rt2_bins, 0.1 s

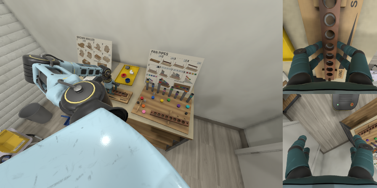R 365 -262 406, 0 0 -100, 0 100 0, 112, tips 19 -66 131, 19 66 131, -19 66 131, -19 -66 131. L 212 608 41, 2 3 -100, -84 -54 -4, 28, tips 19 21 130, 19 -22 130, -19 -22 130, -19 22 131. Base. Head 52 53. Camera 97 60 663, 37 48 -80, 79 -61 0

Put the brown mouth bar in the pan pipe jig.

0 128 128 128 128 128 128 0 128 128 128 128 128 128 128 128 128 128 128 128 128 128 132 128 128 127 223 128 134 130 128 118 132 128 118 132 128 138 132 128 128 128 128 128
